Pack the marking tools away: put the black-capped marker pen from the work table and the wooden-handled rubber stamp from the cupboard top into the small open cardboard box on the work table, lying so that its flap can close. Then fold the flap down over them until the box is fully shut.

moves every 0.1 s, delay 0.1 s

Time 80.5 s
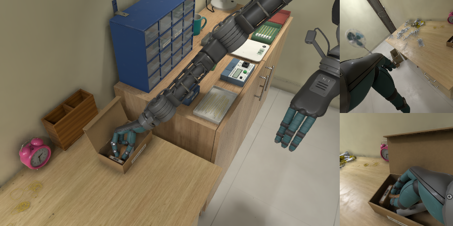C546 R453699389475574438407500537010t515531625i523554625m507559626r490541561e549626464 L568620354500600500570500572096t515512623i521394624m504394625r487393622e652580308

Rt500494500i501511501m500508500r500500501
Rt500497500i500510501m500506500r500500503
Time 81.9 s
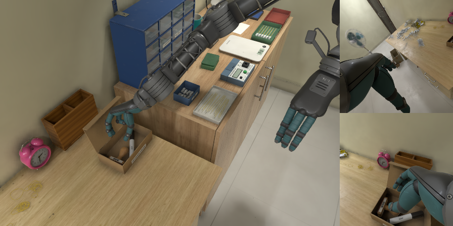C546 R454674392483591462409501542039t515520624i524574625m507575626r490540566e541616473 L568620354500600500570500572096t515512623i521394624m504394625r487393622e652580308

R499480506516503492500t500495500i500504500m500504500e487485482
R499480506517503492500i500503500
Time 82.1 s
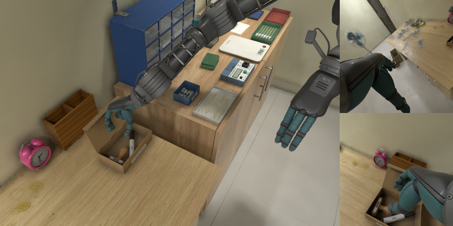C546 R454670394488595473410501544044t515517624i524576625m507577626r490540566e538614470 L568620354500600500570500572096t515512623i521394624m504394625r487393622e652580308

R499481506517503492500t500496500i500505500m499505500
R499481506516503492500t500497500
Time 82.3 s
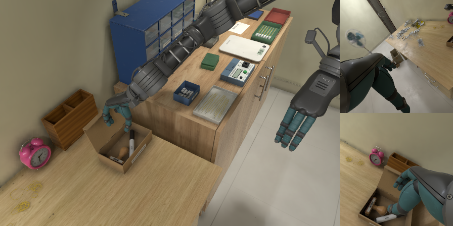C546 R454666396493599485411501546049t515515624i524579625m507579626r490540566e536611466 L568620354500600500570500572096t515512623i521394624m504394625r487393622e652580308

R499485505513503493500m500502500
R500492503
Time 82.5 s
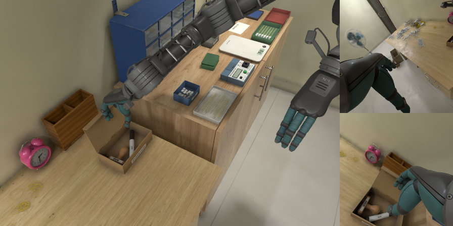C546 R454662397498600496412500548054t515513624i524581625m506582626r490540566e534608461 L568620353500600500570500572096t515512623i521394624m504394625r487393622e652580308

hold
hold
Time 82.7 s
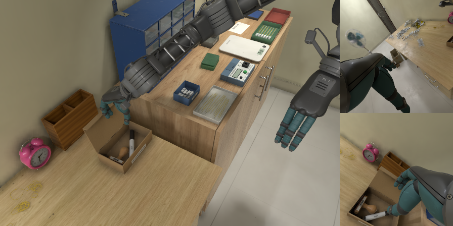C546 R455661398500600500413500549054t515512624i524582625m506582626r490540566e534607458 L568620353500600500570500572096t515512623i521394624m504394625r487393622e652580308

hold
hold
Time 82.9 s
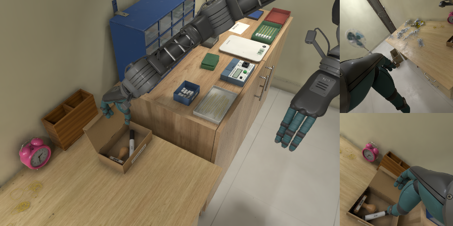C546 R455661398500600500413500549054t515512624i524582625m507582626r490540566e534607458 L568620354500600500570500572096t515512623i521394624m504394625r487393622e652580308

hold
R500500499
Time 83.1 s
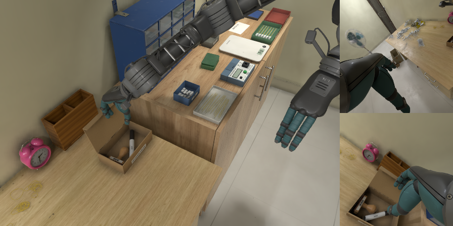C546 R454661398500600500413500549054t515512624i524582625m507582626r490540566e534607458 L568620353500600500570500572096t515512623i521394624m504394625r487393622e652580308

hold
hold
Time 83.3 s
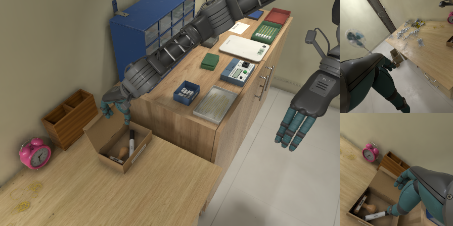C546 R454661398500600500413500549054t515512624i524582625m507582626r490540566e534607458 L568620354500600500570500572096t515512623i521394624m504394625r487393622e652580308

hold
R487493511
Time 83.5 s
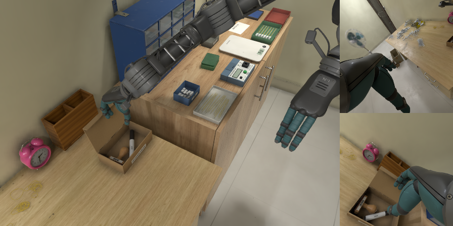C546 R454661398500600500413500549054t515512624i524582625m507582626r490540566e534607457 L568620354500600500570500572096t515512623i521394624m504394625r487393622e652580308

R474487522
R468491525
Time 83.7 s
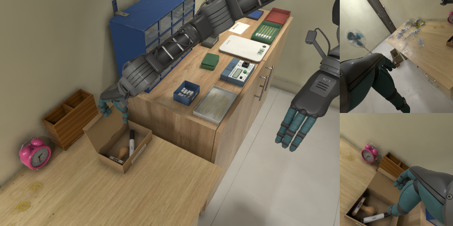C546 R451660401500600500413500549054t515512624i524582625m507582626r490540566e533606458 L568620353500600500570500572096t515512623i521394624m504394625r487393622e652580308

R473502519
R483516511
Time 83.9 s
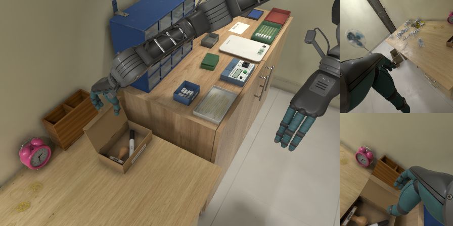C546 R443659407500600500413501549054t515512624i524582625m507582626r490540566e532603457 L568620354500600500570500572096t515512623i521394624m504394625r487393622e652580308

R493523504
R507521496
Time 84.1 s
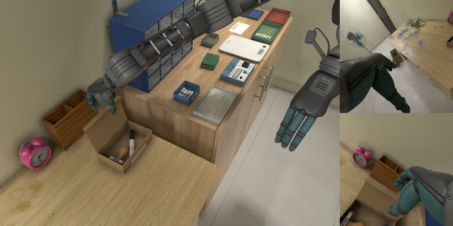C546 R441662408501600500413501549054t515512624i524582625m507582626r490540566e532603456 L568620353500600500570500572096t515512623i521394624m504394625r487393622e652580308

R518514490
R526506485
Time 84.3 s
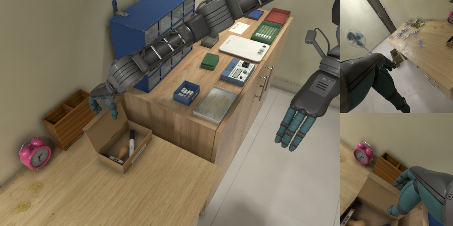C546 R443666406500600500413500549054t515512624i524582625m507582626r490540566e533604455 L568620353500600500570500572096t515512623i521394624m504394625r487393622e652580308

R531501483e503508511
R533501482
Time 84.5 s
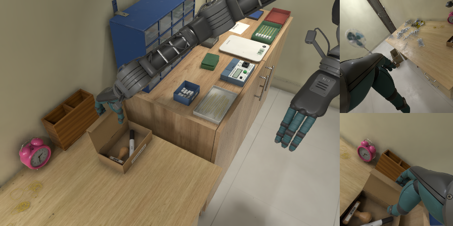C546 R451667402500600500413500549054t515512624i524582625m507582626r490540566e534608458 L568620353500600500570500572096t515512623i521394624m504394625r487393622e652580308

R532505482
R531512482
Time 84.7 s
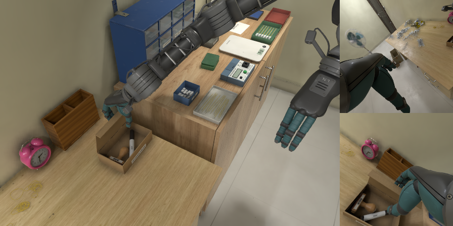C546 R456667399500600500413500549054t515512624i524582625m507582626r490540566e535608459 L568620354500600500570500572096t515512623i521394624m504394625r487393622e652580308

R530517483
R526522486
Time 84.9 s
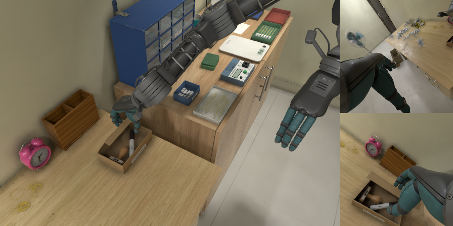C546 R463670396500600500413500549054t515512624i524582625m507582626r490540566e536611459 L568620353500600500570500572096t515512623i521394624m504394625r487393622e652580308

R523526487
R517529490
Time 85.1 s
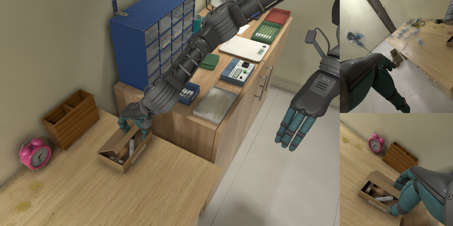C546 R468675393500600500413500549054t515512624i524582625m507582626r490540566e538613458 L568620354500600500570500572096t515512623i521394624m504394625r487393622e652580308

R513529492
R507527497
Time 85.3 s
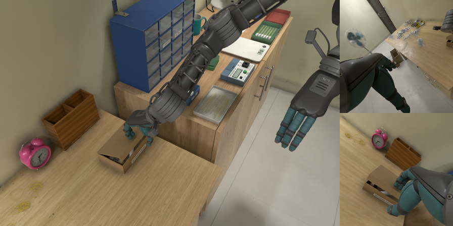C546 R472682391500600500413500549054t515512624i524582625m507582626r490540566e540616456 L568620353500600500570500572096t515512623i521394624m504394625r487393622e652580308

R503522498
R501513500
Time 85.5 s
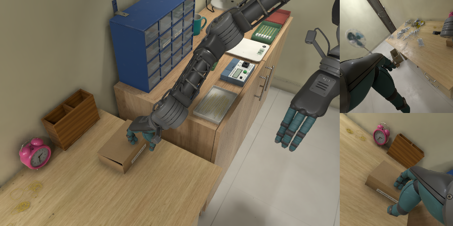C546 R473687390500600500413500549054t515512624i524582625m507582626r490540566e542618455 L568620353500600500570500572096t515512623i521394624m504394625r487393622e652580308

hold
hold
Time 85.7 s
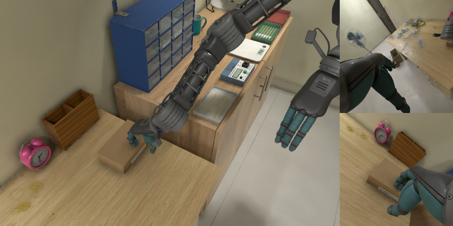C546 R473689390500600500413500549054t515512624i524582625m507582626r490540566e543619453 L568620353500600500570500572096t515512623i521394624m504394625r487393622e652580308

hold
R500484499t500494500i500505500m500506500e494494506
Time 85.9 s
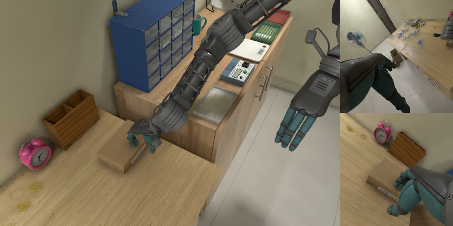C546 R473689390500600500413500549054t515512624i524582625m507582626r490540566e543619454 L568620354500600500570500572096t515512623i521394624m504394625r487393622e652580308

R500467499e491490511
R498458500t500491500i500509500m500509500
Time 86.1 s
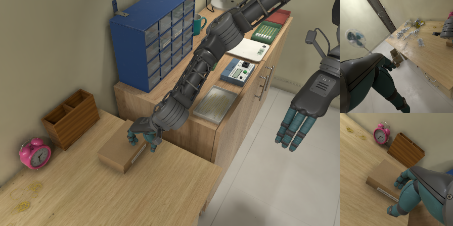C546 R474685390500600500413500549060t515509625i524585626m507585626r490540566e542618454 L568620353500600500570500572096t515512623i521394624m504394625r487393622e652580308

R498460501t500495500i500505500m500505500
R498461501t500493500i500506500m500506500
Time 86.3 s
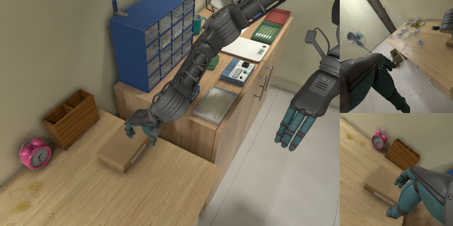C546 R473674390500600499413500549072t515504625i524590626m507591626r490540566e539615458 L568620354500600500570500572096t515512623i521394624m504394625r487393622e652580308

R497463502
R498476502
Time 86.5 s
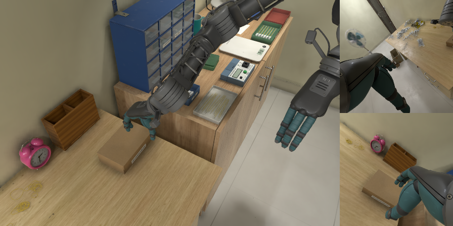C546 R472666390500600500413500549078t515500625i524593626m507594626r490540566e538613459 L568620353500600500570500572096t515512623i521394624m504394625r487393622e652580308

R499491501
hold
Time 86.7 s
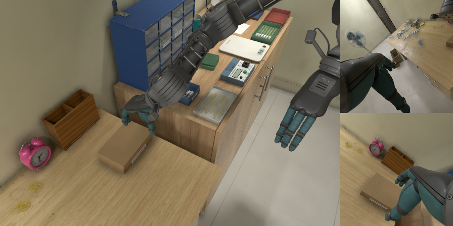C546 R472663391500600499413500549080t515499625i524594626m507594626r490540566e537612460 L568620354500600500570500572096t515512623i521394624m504394625r487393622e652580308

hold
hold
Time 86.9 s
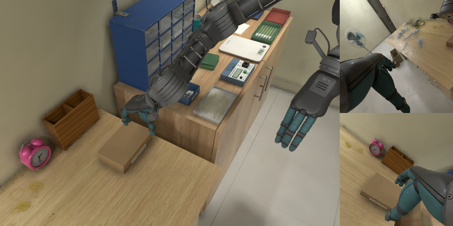C546 R472664391500600500413500549080t515499625i524594626m507594626r490540566e537612460 L568620353500600500570500572096t515512623i521394624m504394625r487393622e652580308

hold
hold
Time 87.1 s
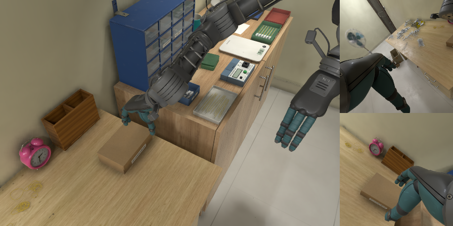C546 R472664391500600500413500549080t515499625i524594626m507594626r490540566e537612460 L568620354500600500570500572096t515512623i521394624m504394625r487393622e652580308

hold
hold
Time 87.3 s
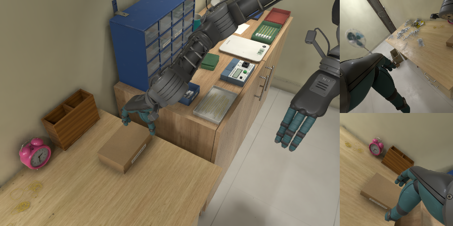C546 R472664391500600500413500549080t515499625i524594626m507594626r490540566e537612460 L568620353500600500570500572096t515512623i521394624m504394625r487393622e652580308

hold
hold
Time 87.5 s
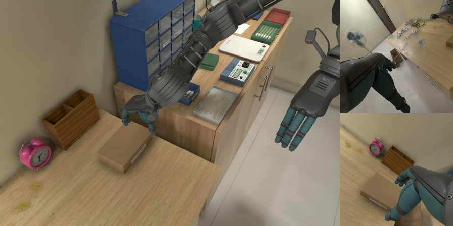C546 R472664391500600500413500549080t515499625i524594626m507594626r490540566e537612460 L568620354500600500570500572096t515512623i521394624m504394625r487393622e652580308

hold
hold
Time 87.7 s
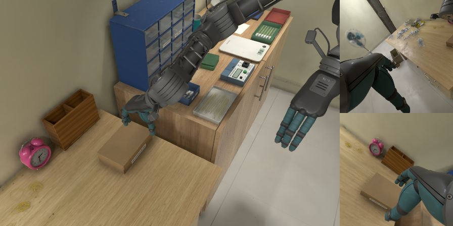C546 R472664391500600500413500549080t515499625i524594626m507594626r490540566e537612460 L568620354500600500570500572096t515512623i521394624m504394625r487393622e652580308

hold
hold
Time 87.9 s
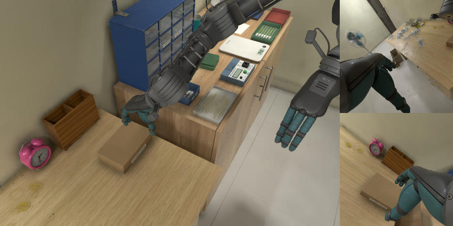C546 R472664391500600500413500549080t515499625i524594626m507594626r490540566e537612460 L568620354500600500570500572096t515512623i521394624m504394625r487393622e652580308

hold
hold
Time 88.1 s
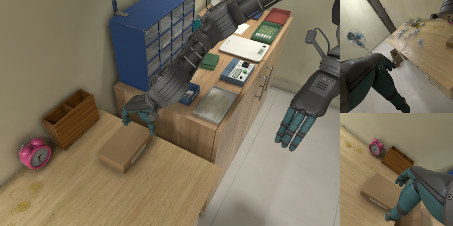C546 R472664391500600500413500549080t515499625i524594626m507594626r490540566e537612460 L568620354500600500570500572096t515512623i521394624m504394625r487393622e652580308

done
